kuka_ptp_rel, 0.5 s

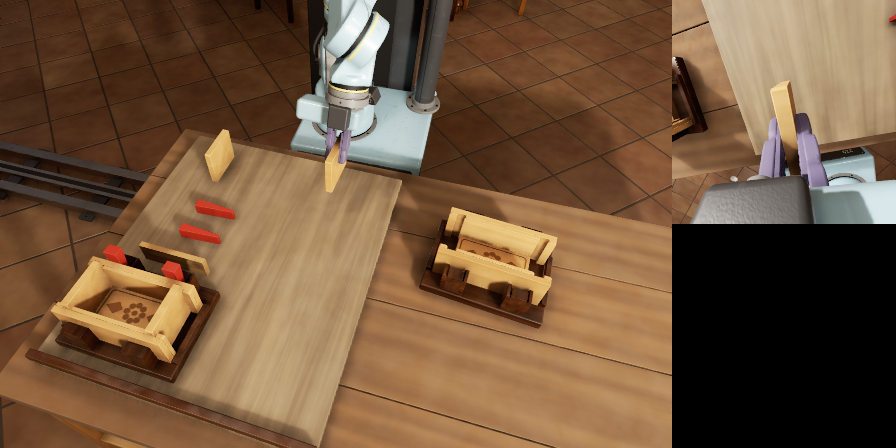R joints -17 -1 -1 130 -24 38 21, 423 81 148, 35 -3 -94, -7 -100 1, 11. Torso joints 326. Camera 987 227 689, -60 -16 -78, -26 97 0

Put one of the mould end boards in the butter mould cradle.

PTP_REL {A1 -9.14, A2 8.51, A3 7.04, A4 -12.92, A5 -9.74, A6 9.71, A7 17.89}
GRIP(0.4)
